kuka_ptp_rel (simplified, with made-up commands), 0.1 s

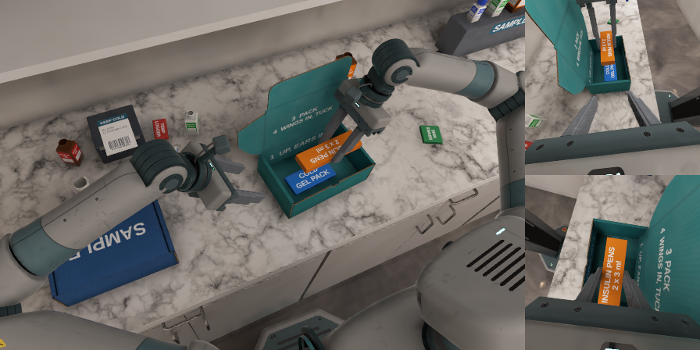R joints 88 41 -70 118 104 -88 -20, 508 -101 119, -4 34 -94, 99 15 1, 47. L joints 95 61 -77 134 107 -61 -5, 462 129 158, 13 -63 -76, -98 -20 0, 72. Torso joints 644. Base. Camera 86 277 872, 46 -22 -86, -35 -94 5

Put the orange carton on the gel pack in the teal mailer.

R: PTP_REL {A1 -1.37, A2 -0.23, A3 -1.14, A4 0.17, A5 -1.70, A6 1.04, A7 -0.05}
R: GRIP(44.2)
L: PTP_REL {A1 -0.21, A2 0.09, A3 -0.11, A4 0.10, A5 -0.23, A6 0.16, A7 -0.06}
SET_torso({t1 1.9})
